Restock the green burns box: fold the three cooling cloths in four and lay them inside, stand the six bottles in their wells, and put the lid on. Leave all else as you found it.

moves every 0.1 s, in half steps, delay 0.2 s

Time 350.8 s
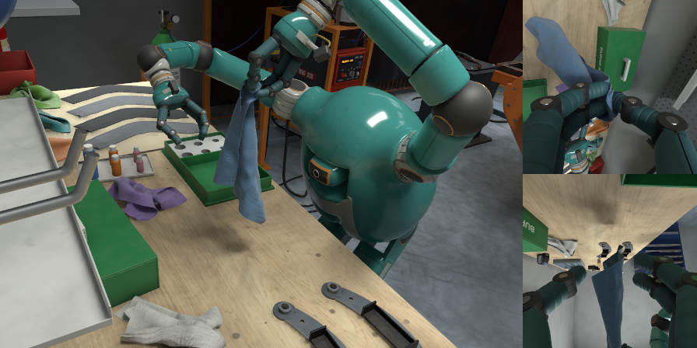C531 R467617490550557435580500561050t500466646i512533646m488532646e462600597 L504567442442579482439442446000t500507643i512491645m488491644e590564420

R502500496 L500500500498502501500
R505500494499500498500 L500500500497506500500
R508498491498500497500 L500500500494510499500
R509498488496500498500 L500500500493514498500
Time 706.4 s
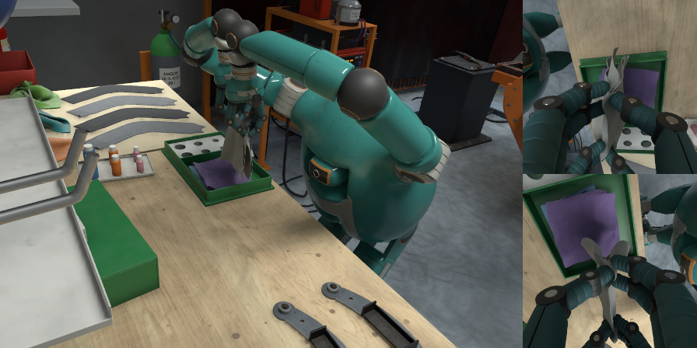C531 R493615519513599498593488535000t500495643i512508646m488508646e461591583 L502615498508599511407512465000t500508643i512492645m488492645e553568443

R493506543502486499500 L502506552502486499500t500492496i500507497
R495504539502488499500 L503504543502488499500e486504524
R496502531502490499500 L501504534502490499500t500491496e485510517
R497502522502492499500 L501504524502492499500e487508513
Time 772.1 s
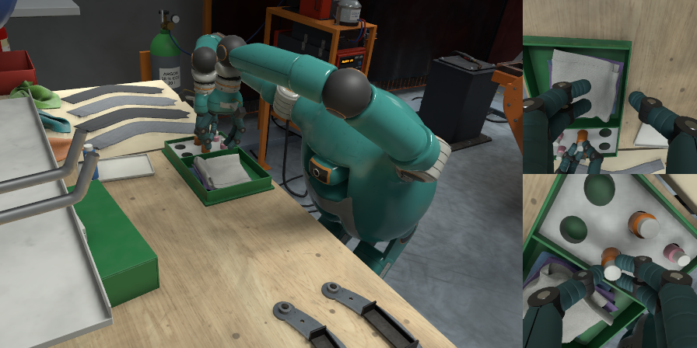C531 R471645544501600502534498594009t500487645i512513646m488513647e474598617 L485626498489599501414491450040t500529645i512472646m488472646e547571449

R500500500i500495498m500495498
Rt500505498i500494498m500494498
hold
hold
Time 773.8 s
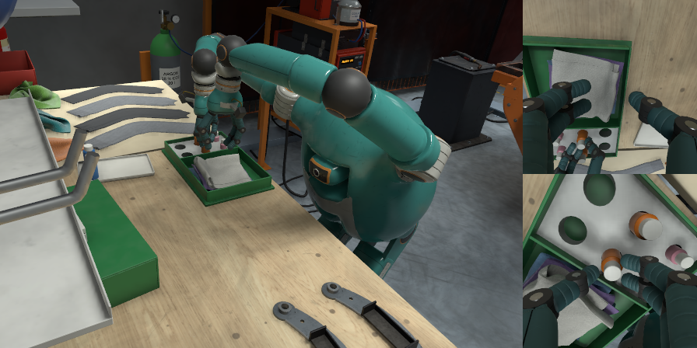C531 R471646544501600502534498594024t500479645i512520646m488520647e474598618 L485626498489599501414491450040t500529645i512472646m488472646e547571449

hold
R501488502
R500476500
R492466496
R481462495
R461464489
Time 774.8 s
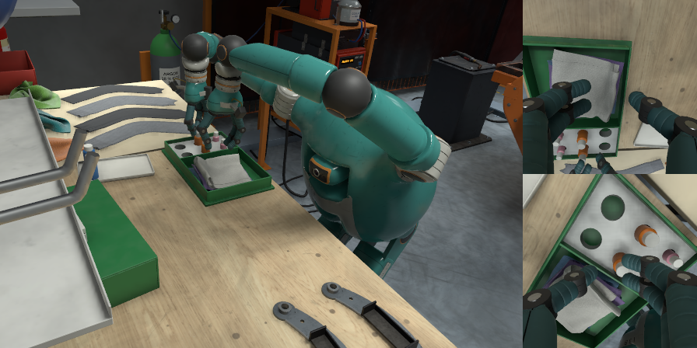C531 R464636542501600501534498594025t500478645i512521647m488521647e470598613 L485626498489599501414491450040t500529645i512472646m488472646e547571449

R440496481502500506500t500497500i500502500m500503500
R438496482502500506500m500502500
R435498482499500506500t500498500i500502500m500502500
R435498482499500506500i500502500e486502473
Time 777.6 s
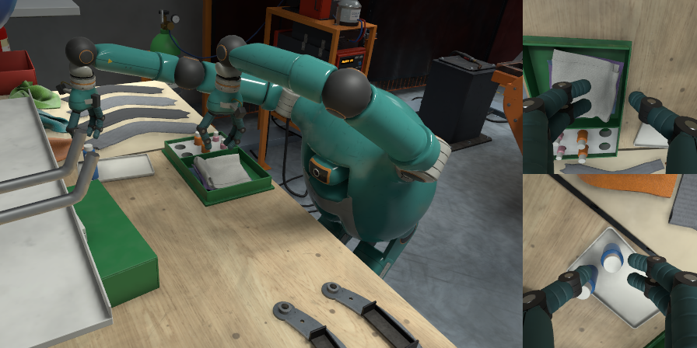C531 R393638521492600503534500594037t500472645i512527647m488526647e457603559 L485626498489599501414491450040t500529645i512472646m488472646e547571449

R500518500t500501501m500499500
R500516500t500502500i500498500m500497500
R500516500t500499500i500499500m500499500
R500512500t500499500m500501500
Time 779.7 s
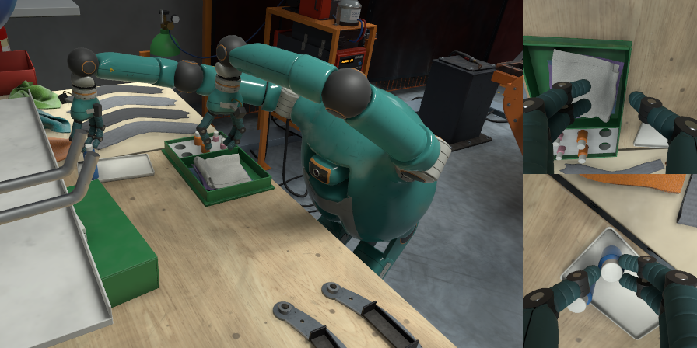C531 R393644521492600503534500594018t500482644i512517646m488517646e456606562 L485626498489599501414491450040t500529645i512472646m488472646e547571449

Rt500505499i500496499m500496499
Rt500507497i500494498m500493498
Ri500494498m500494498
Rt500508497i500493498m500493498
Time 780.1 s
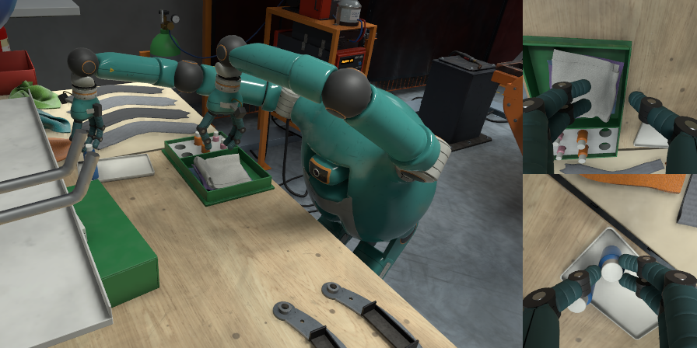C531 R393644521492600503534500594016t500483645i512517646m488517646e456606562 L485626498489599501414491450040t500529645i512472646m488472646e547571449

hold
hold
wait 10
R500490500
R501478502
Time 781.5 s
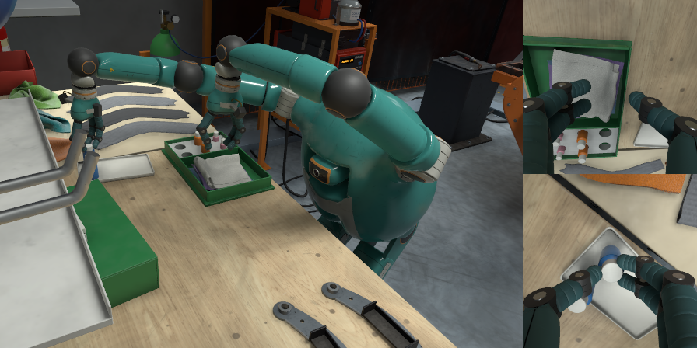C531 R393644521492600503534500594014t500484644i512515646m488515646e456606562 L485626498489599501414491450040t500529645i512472646m488472646e547571449

R507466502
R514460505
R528462514
R543466520
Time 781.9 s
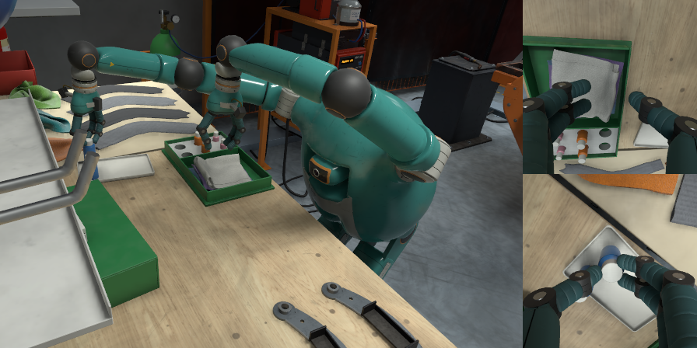C531 R394639521492600503534500594014t500484644i512515646m488515646e457604562 L485626498489599501414491450040t500529645i512472646m488472646e547571449

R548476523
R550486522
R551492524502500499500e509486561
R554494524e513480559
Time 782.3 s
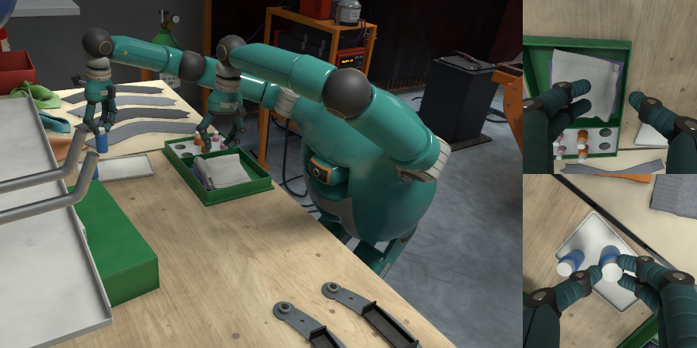C531 R403633526491600503534500594014t500484644i512515646m488515646e457602572 L485626498489599501414491450040t500529645i512472646m488472646e547571449

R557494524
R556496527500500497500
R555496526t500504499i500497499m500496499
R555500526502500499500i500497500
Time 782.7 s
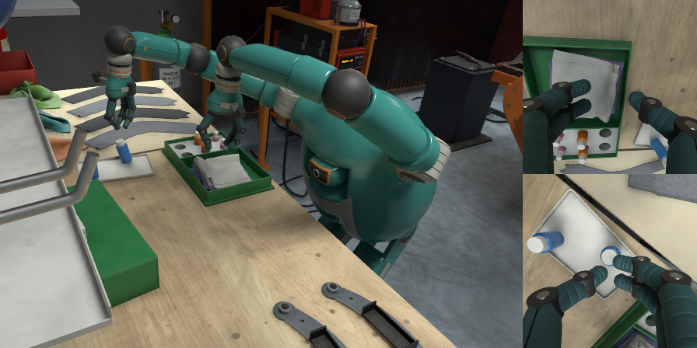C531 R415631531490599504534499594003t500490642i512510644m488511645e459599586 L485626498489599501414491450040t500529645i512472646m488472646e547571449

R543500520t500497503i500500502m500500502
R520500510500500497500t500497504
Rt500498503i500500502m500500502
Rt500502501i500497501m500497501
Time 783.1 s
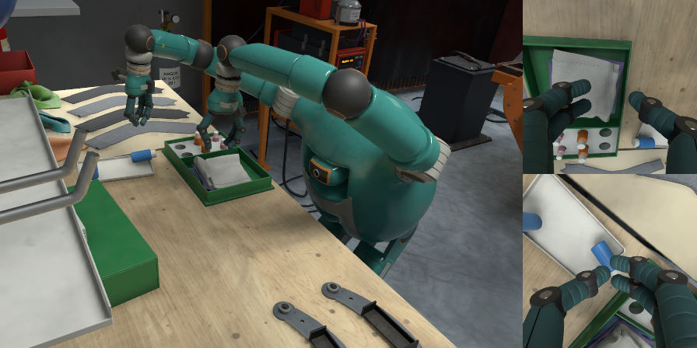C531 R425631537490599505534499594001t500491643i512509645m488509645e462599596 L485626498489599501414491450040t500529645i512472646m488472646e547571449

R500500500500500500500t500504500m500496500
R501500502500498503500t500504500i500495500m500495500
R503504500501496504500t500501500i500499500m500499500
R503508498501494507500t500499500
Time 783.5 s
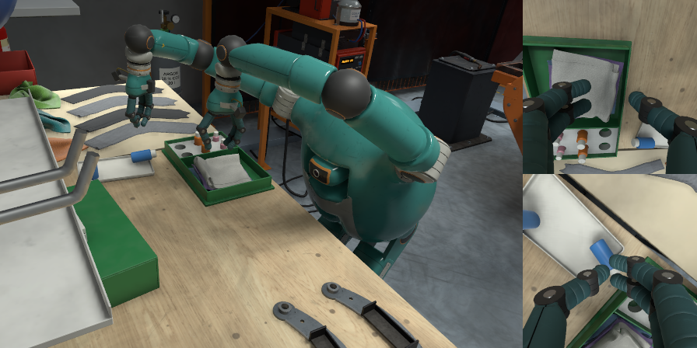C531 R425631537491599505534498594000t500492645i512507647m488507647e462599596 L485626498489599501414491450040t500529645i512472646m488472646e547571449

R503510498500490510500t500497500i500503500m500503500
R504512499500488513500t500494500i500507500m500507500
R507514499501486517500t500493500i500507500m500507500
R509514498501484517500t500493500i500508500m500508500
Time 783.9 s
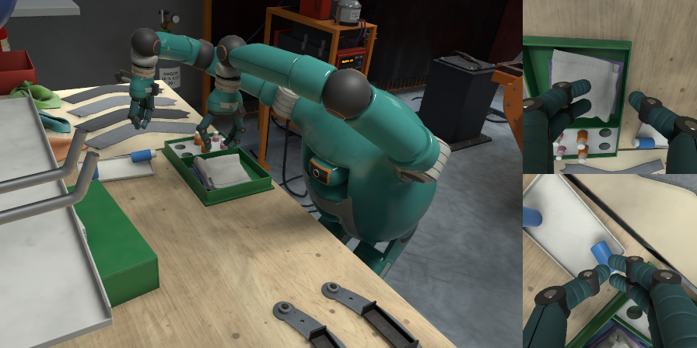C531 R426633536484599504528500596000t500491645i512507647m488507647e463599598 L485626498489599501414491450040t500529645i512472646m488472646e547571449

R506514498501484517500t500495500i500506500m500506500
R506516498502486516500t500494500i500507500m500507500
R506516498501486514500
R506516498499484516500t500494500i500506500m500506500
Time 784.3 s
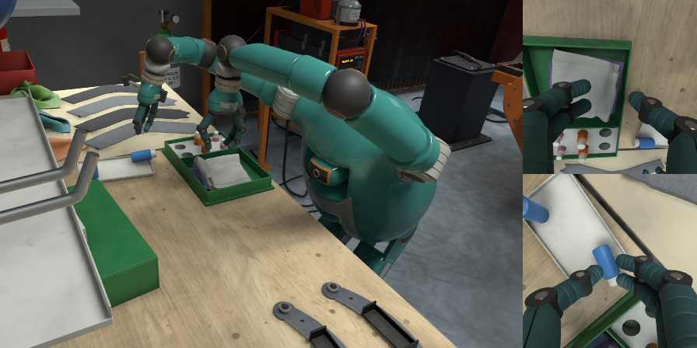C531 R427636536471596502517503599014t500484645i512515646m488515646e465600603 L485626498489599501414491450040t500529645i512472646m488472646e547571449

R507514499501484517500
R507514499501486517500t500495500i500505500m500505500
R506516498499486516500
R506516498501484514500t500495500i500505500m500505500
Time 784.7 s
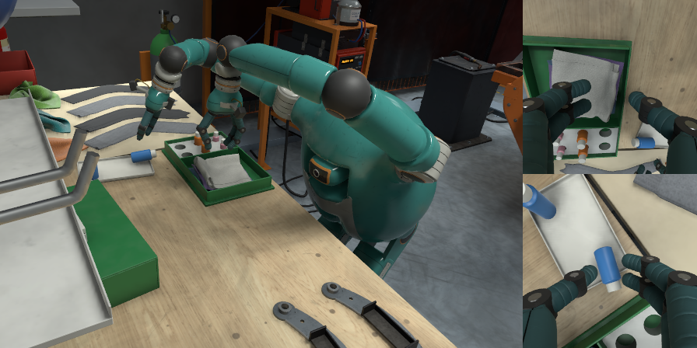C531 R428640535457590499504503600027t500477645i512522647m488522647e467600608 L485626498489599501414491450040t500529645i512472646m488472646e547571449

R507516499502484516500
R507516499501486517500t500495500i500505500m500506500
R507516499499486516500t500496500i500504500m500504500
R504516499501486514500t500495500i500505500m500505500
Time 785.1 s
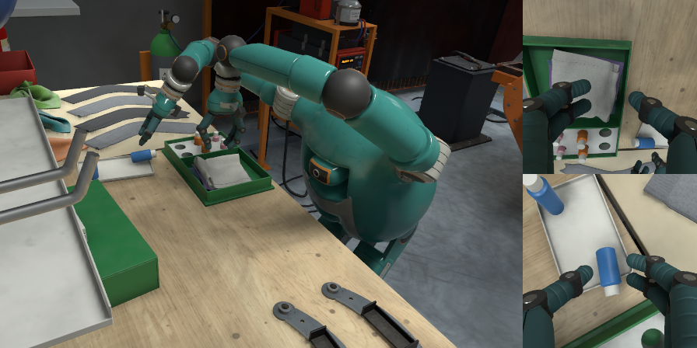C531 R429643535447584494492502600037t500472645i512526647m488527647e470600613 L485626498489599501414491450040t500529645i512472646m488472646e547571449

R504514499501486514500
R504512499500488513500t500497500i500503500m500503500
R504508499499492508500i500502500
R503504500501496504500
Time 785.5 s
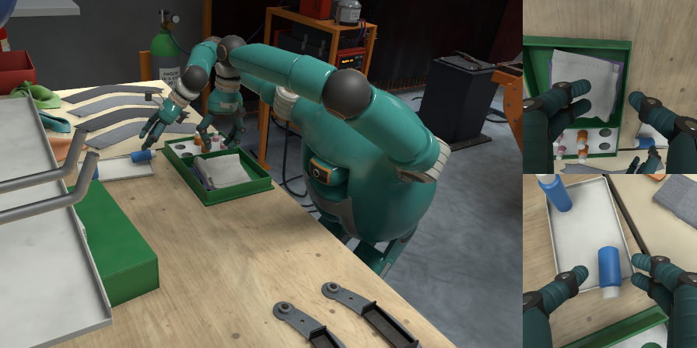C531 R429646535439579489483501599046t500468645i512531647m488531647e471600615 L485626498489599501414491450040t500529645i512472646m488472646e547571449

R502502499501498502500
hold
R500500500
hold
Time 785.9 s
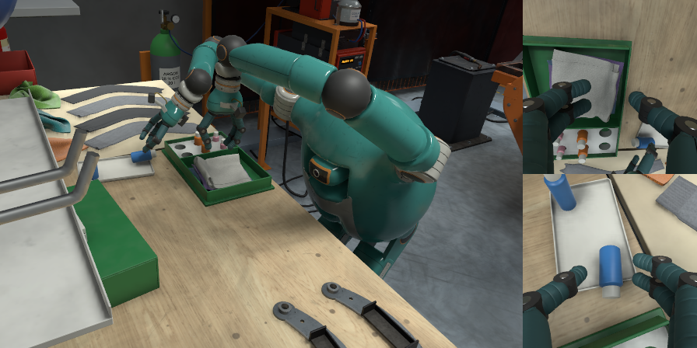C531 R430646534437577487480500598048t500467645i512532647m488532647e472600617 L485626498489599501414491450040t500529645i512472646m488472646e547571449

R498502501
R498504501
R500506500
R500508500
R499510498t500502500i500498500m500498500
R499512498t500506499i500495499m500495499
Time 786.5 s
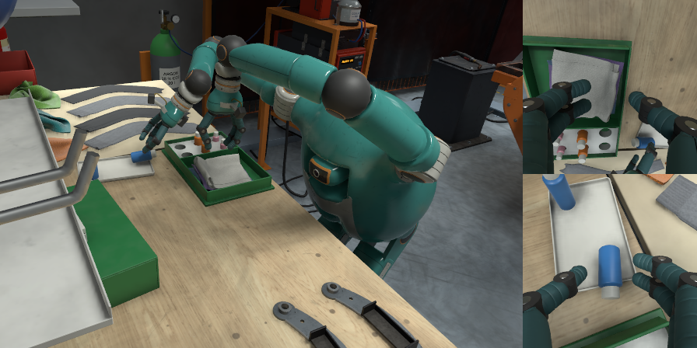C531 R430647535437577487480500598048t500467645i512532647m488532647e472601617 L485626498489599501414491450040t500529645i512472646m488472646e547571449

R500512500t500502500i500498500m500498500
R500512500t500505499i500496499m500496499
R498512501t500499501i500500501m500500501
R498512501
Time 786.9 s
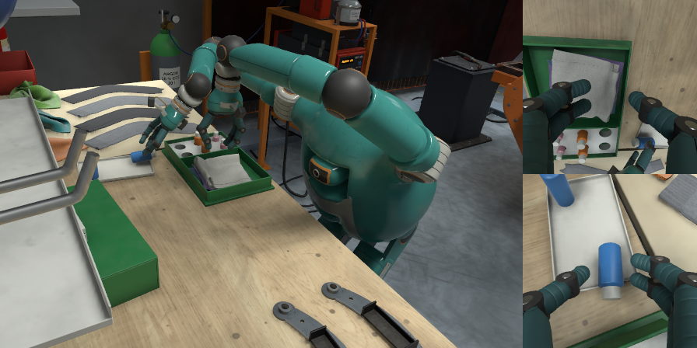C531 R430650534437577487480500598041t500470645i512529646m488529646e472601616 L485626498489599501414491450040t500529645i512472646m488472646e547571449

R498512501
R500512500498500501500
R500512500
R500510500t500501500
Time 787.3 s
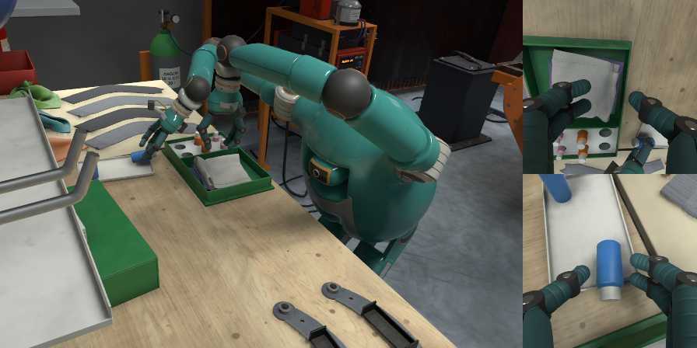C531 R429652535437577487480500598042t500470646i512529647m488529647e472602616 L485626498489599501414491450040t500529645i512472646m488472646e547571449

R500506500
R500504500
hold
hold
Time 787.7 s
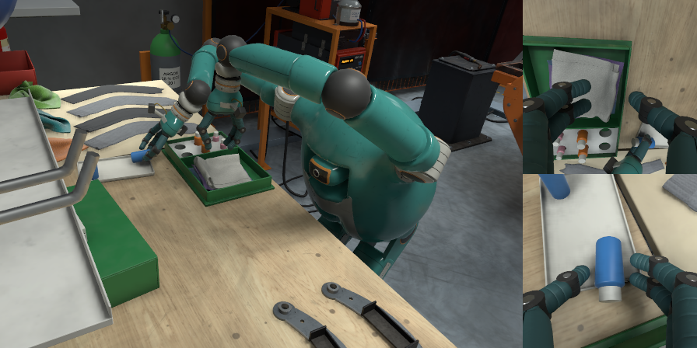C531 R429654535437576487480500598042t500470646i512529647m488529647e472602617 L485626498489599501414491450040t500529645i512472646m488472646e547571449

Rt500503500i500497500m500497500
Rt500503499i500497499m500497499
Rt500507498i500494498m500494498
Rt500511497i500491498m500491498
Rt500512497i500491498m500491498
Rt500498501i500501501m500501501
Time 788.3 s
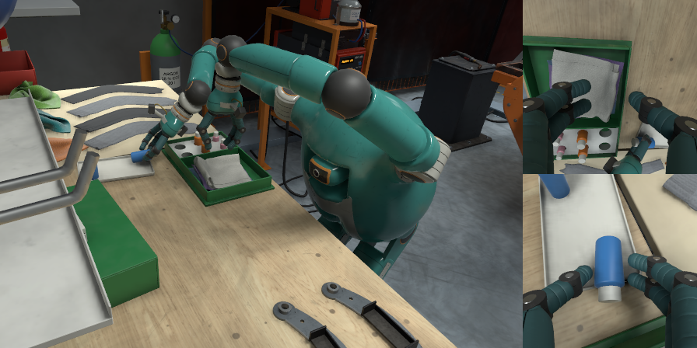C531 R429655535437576487480500598035t500474645i512526646m488526646e472602617 L485626498489599501414491450040t500529645i512472646m488472646e547571449

Rt500500501i500501501m500498500
Rt500504499i500498500m500494499
Rt500509497i500494498m500492498
hold
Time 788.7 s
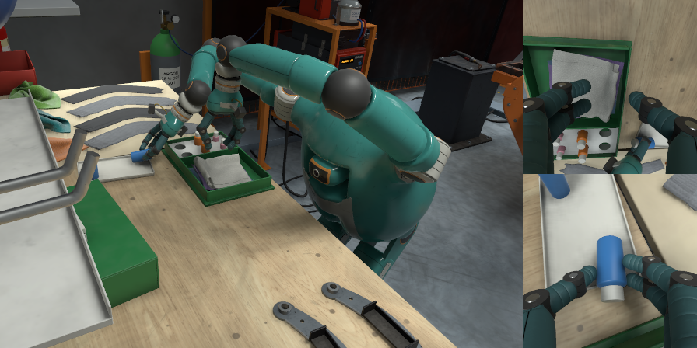C531 R429655535437576487480500598029t500477645i512522646m488524646e472602617 L485626498489599501414491450040t500529645i512472646m488472646e547571449

Rt500510497i500494498m500490497
Ri500495499m500490498
hold
hold
Rt500506499i500497500m500492498
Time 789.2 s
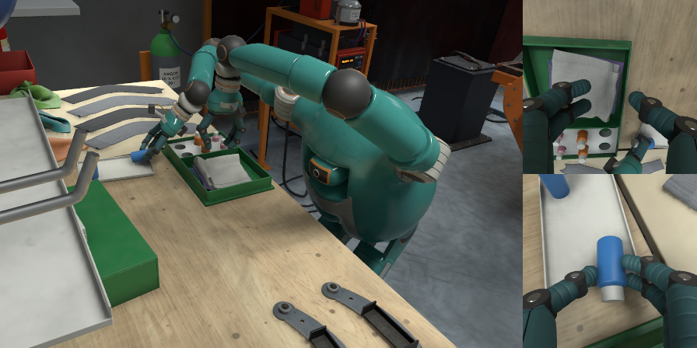C531 R429655535437576487480500598024t500480644i512519645m488523646e472602617 L485626498489599501414491450040t500529645i512472646m488472646e547571449

Ri500498500m500493498
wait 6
R499498498
R499494498
R500492500
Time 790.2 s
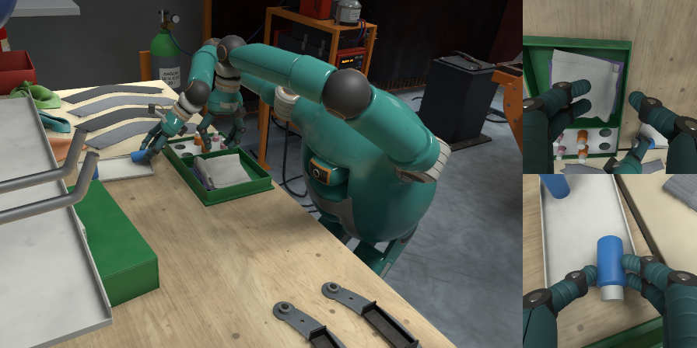C531 R429655535437576487480500598024t500479645i512519646m488523646e472602617 L485626498489599501414491450040t500529645i512472646m488472646e547571449

R498492501t500508498i500496499m500492498
R500492500
R500492500
R500494500
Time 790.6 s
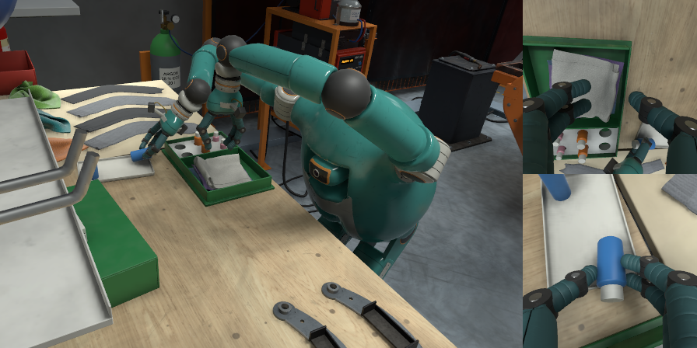C531 R429653535437576487480500598024t500479645i512519646m488523646e472602617 L485626498489599501414491450040t500529645i512472646m488472646e547571449

R500494500
hold
hold
hold
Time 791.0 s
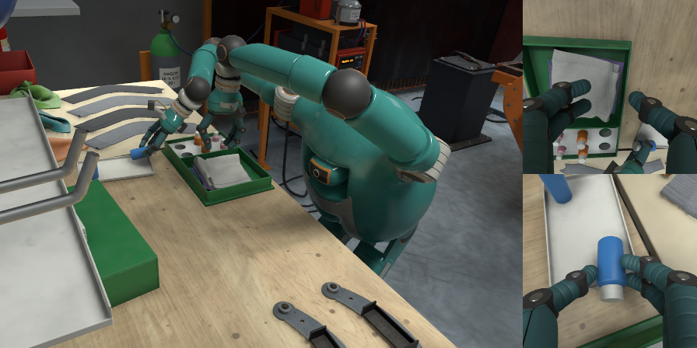C531 R429652535437576487480500598024t500479645i512519646m488523646e472602617 L485626498489599501414491450040t500529645i512472646m488472646e547571449

R500496500502500496500
R500490500503502490500
R499486498503502485500
R499484498502502480500
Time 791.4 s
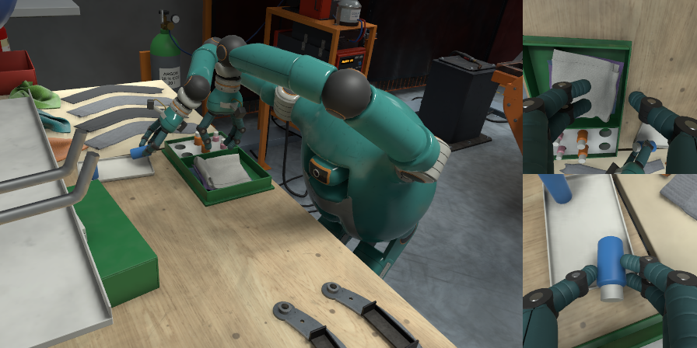C531 R429651535439578488480500598024t500479645i512519646m488523646e472602617 L485626498489599501414491450040t500529645i512472646m488472646e547571449

R500480500503502478500
R502480499505504474500
R500482497505504474500
R499484498505504474500
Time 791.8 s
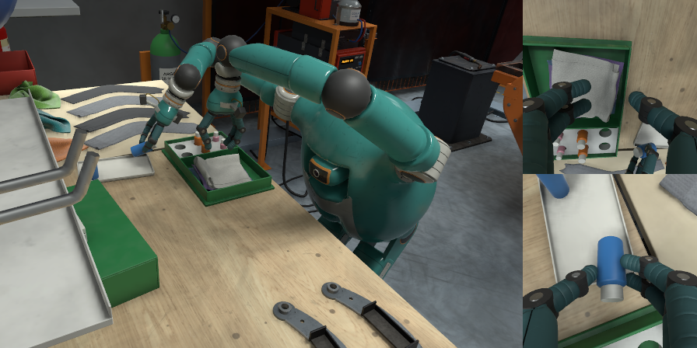C531 R430647535454588491482501598024t500479645i512519646m488523646e470601613 L485626498489599501414491450040t500529645i512472646m488472646e547571449

R500486500504504472500
R503488500502506473500e488496479
R500488500503506475500e488496479
R500490500503506475500e487500477
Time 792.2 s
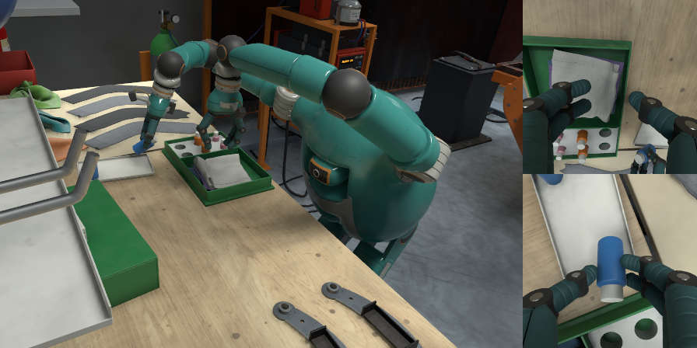C531 R430644534471596495485501599024t500479645i512519646m488523646e467601609 L485626498489599501414491450040t500529645i512472646m488472646e547571449

R500492500502508473500e487502477
R501492502502508473500e486500473
R503492500503508475500
R503494500503508475500
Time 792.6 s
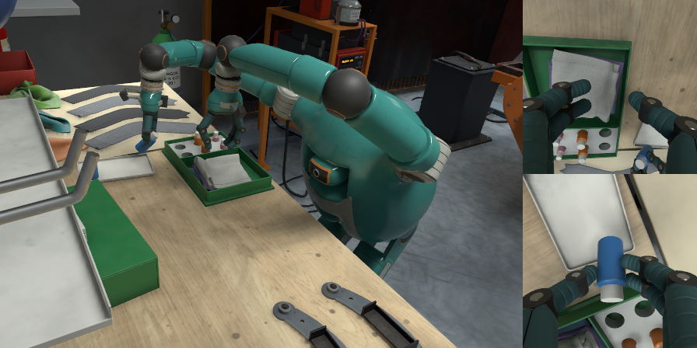C531 R431642534490600497490502600024t500479645i512519646m488523646e465601604 L485626498489599501414491450040t500529645i512472646m488472646e547571449

R502494499502506473500
R501494502502506473500
R503496500500508474500
R504496502500510474500
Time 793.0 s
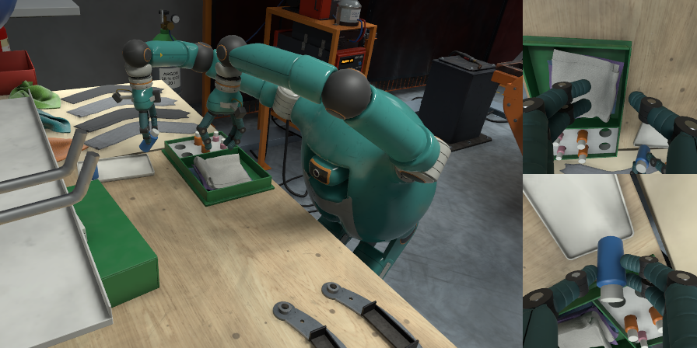C531 R432641534511599499496501600024t500479645i512519646m488523646e462602599 L485626498489599501414491450040t500529645i512472646m488472646e547571449

R504496502500510474500
R507496502499510476500
R510498503499510476500
R510498503498510474500
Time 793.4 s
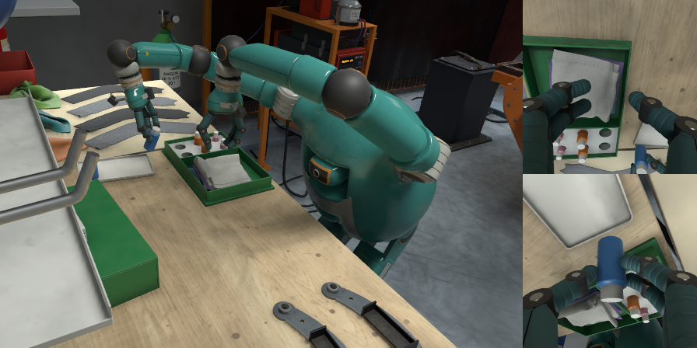C531 R434640535530595498503501600024t500479645i512519646m488523646e460603594 L485626498489599501414491450040t500529645i512472646m488472646e547571449

R508498501499508476500
R507498502498506478500e497498490
R507500502499506483500
R507498502500506490500e503488500
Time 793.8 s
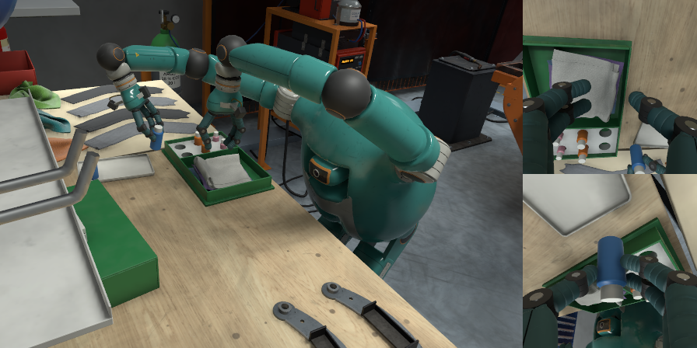C531 R436639535547588495510501600024t500479645i512519646m488523646e459605592 L485626498489599501414491450040t500529645i512472646m488472646e547571449

R504500502501502494500
hold
hold
hold
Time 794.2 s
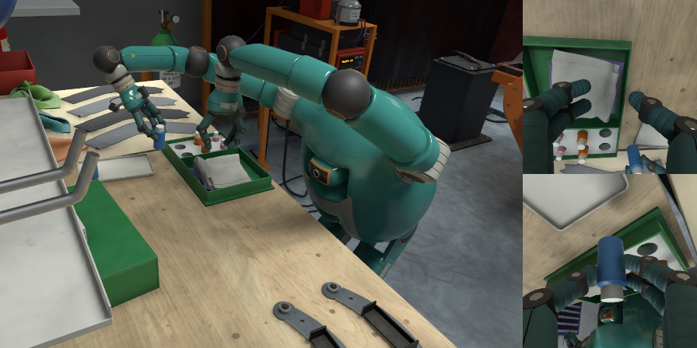C531 R437639536553585493512500599024t500479645i512519646m488523646e459603591 L485626498489599501414491450040t500529645i512472646m488472646e547571449

R506500501499504498500
R514500502499506496500
R521500504498508491500
R525500503497512490500
R529500505496514488500
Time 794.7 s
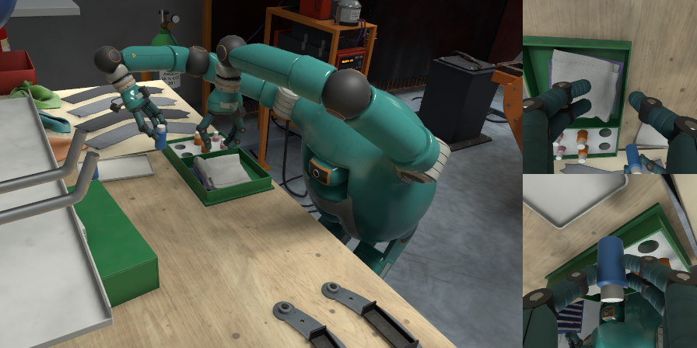C531 R439639536554584492515500599024t500479645i512519646m488523646e460603592 L485626498489599501414491450040t500529645i512472646m488472646e547571449

R533500507496514488500
R538502506498514491500
R539502505499512496500
R539502505499512498500t500508497i500498500
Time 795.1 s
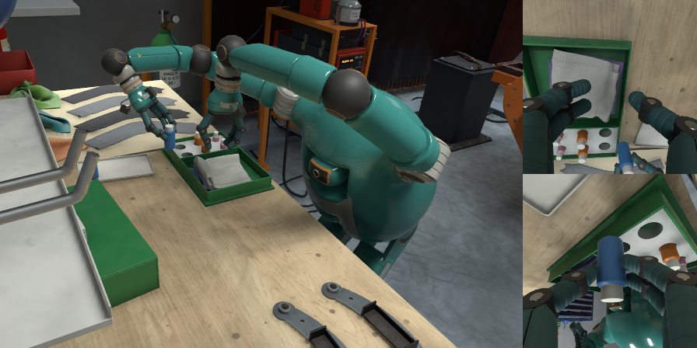C531 R446639537560578484525501597024t500479645i512519646m488523646e463604602 L485626498489599501414491450040t500529645i512472646m488472646e547571449

R536504505499510498500t500509497i500497500m500491498
R526508505500508500500
R517512502i500496499
R508516501m500490497
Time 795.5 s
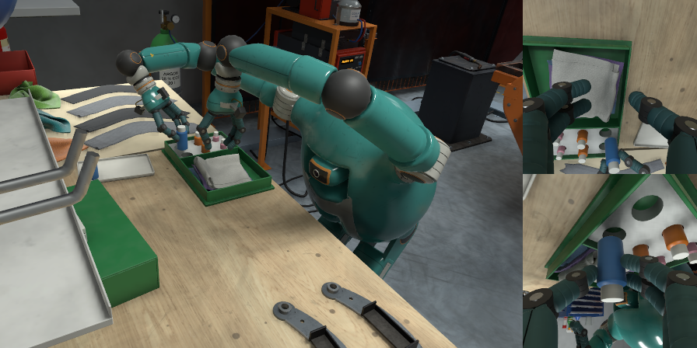C531 R454640538560577479532501595024t500480645i512519646m488523647e466603608 L485626498489599501414491450040t500529645i512472646m488472646e547571449

R503516500
R500510500
hold
hold
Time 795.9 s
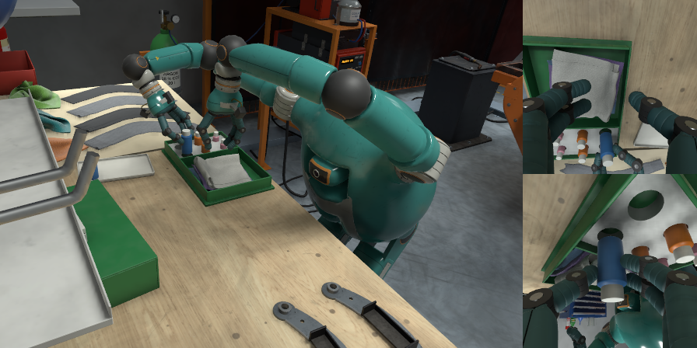C531 R456643538559578478534501594024t500480645i512519646m488523647e467603610 L485626498489599501414491450040t500529645i512472646m488472646e547571449

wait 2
R502500499501502502500
hold
R502500499502500503500
hold
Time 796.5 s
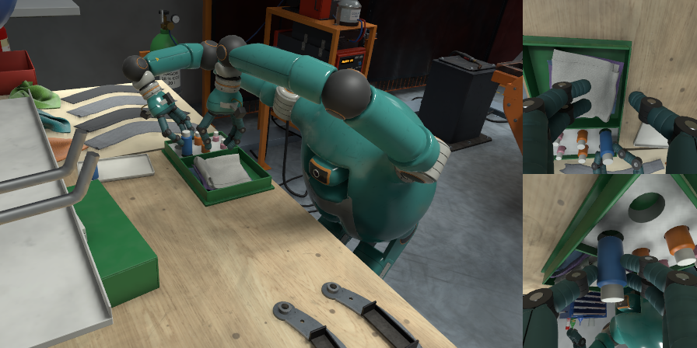C531 R456643538558578478535501594024t500480645i512519646m488523647e468603610 L485626498489599501414491450040t500529645i512472646m488472646e547571449

R502502499502500503500
R501502502502500503500
R501502502
R500502500501500502500
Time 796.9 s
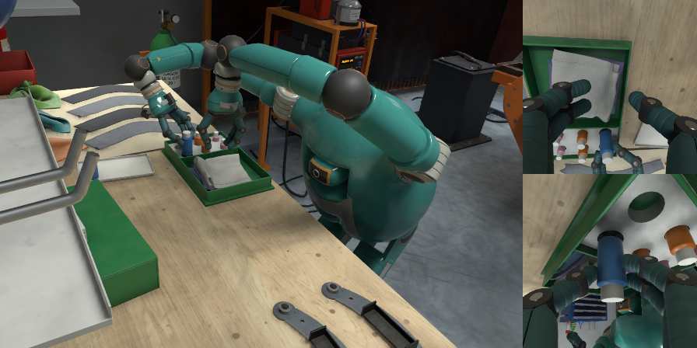C531 R456644538557579479535500594024t500480645i512519646m488523647e468603610 L485626498489599501414491450040t500529645i512472646m488472646e547571449

R500504500
R500506500
R500506500
R500508500
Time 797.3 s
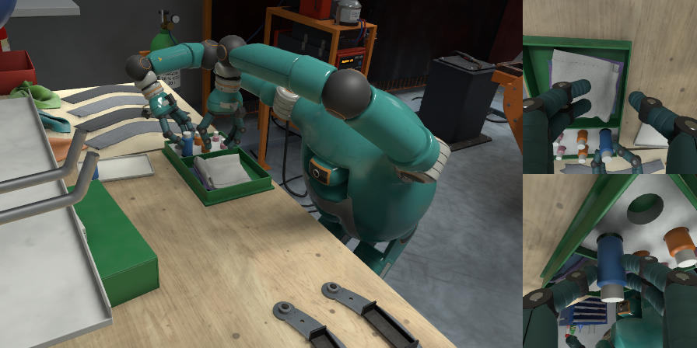C531 R457644538556580480535500594024t500480645i512519646m488523647e468603610 L485626498489599501414491450040t500529645i512472646m488472646e547571449

R500510500
R500510500
R500510500
R500512500
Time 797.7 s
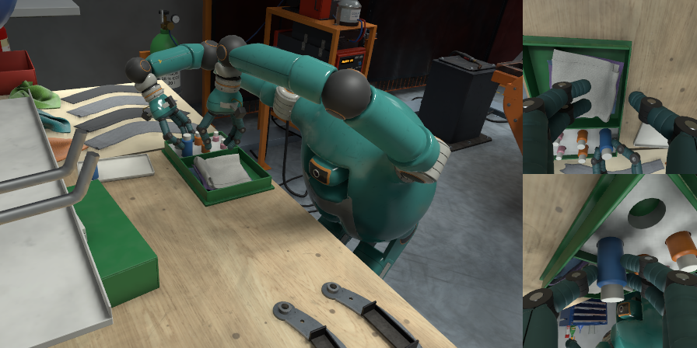C531 R457646538556580480535499594024t500480645i512519646m488523647e468603611 L485626498489599501414491450040t500529645i512472646m488472646e547571449

R500512500
R500510500
R500510500
R500512500
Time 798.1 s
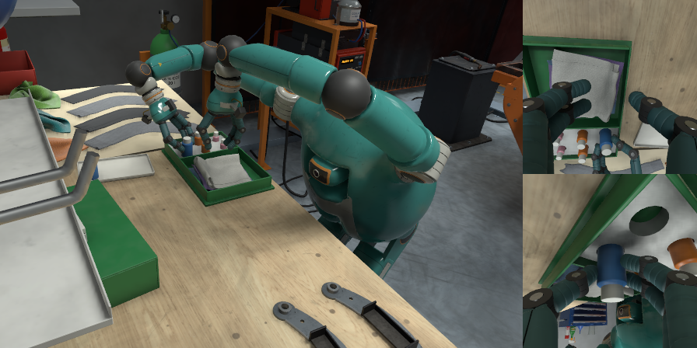C531 R457649538556580480535499594024t500480645i512519646m488523647e467604611 L485626498489599501414491450040t500529645i512472646m488472646e547571449

R501510502
R500498500t500509496
R500498500t500510496i500495498m500490497
hold
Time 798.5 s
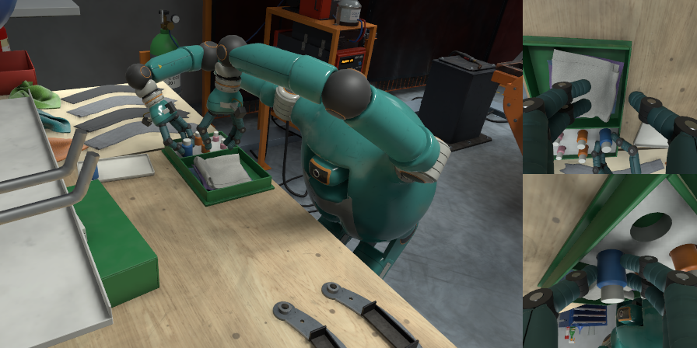C531 R457650538556580480535500594024t500480645i512519646m488522646e467604611 L485626498489599501414491450040t500529645i512472646m488472646e547571449

hold
hold
hold
Rt500507497i500497499m500493498
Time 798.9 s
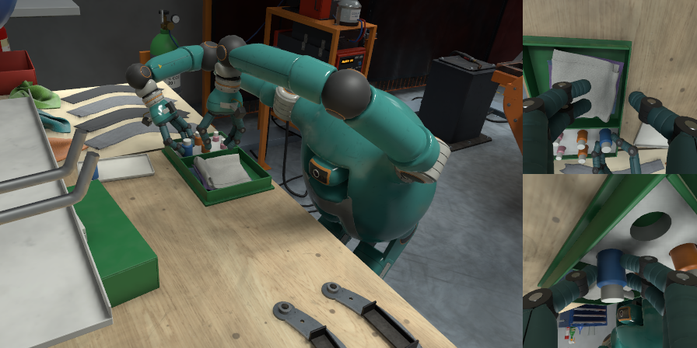C531 R457650538556580480535499594023t500480645i512518646m488522646e467604611 L485626498489599501414491450040t500529645i512472646m488472646e547571449

Rt500502500i500499500m500498500
R500500500t500499500i500501500m500501500
Rt500498500i500502500m500502500
Rt500497500i500504500m500503500
Rt500495500i500506500m500504500
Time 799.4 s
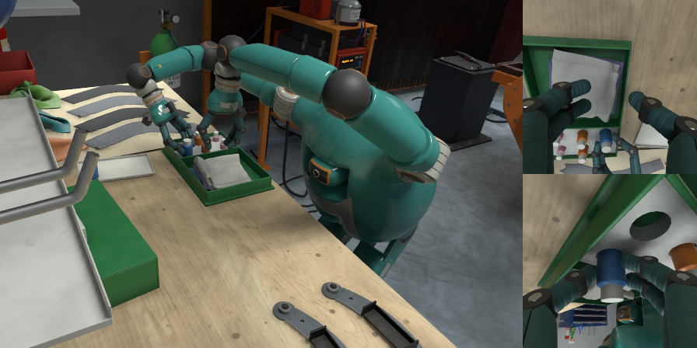C531 R457650538556580480535499594026t500478645i512519646m488524647e467604611 L485626498489599501414491450040t500529645i512472646m488472646e547571449

Rt500494500i500507500m500505500
Rt500495500i500506500m500503500
hold
Ri500502501
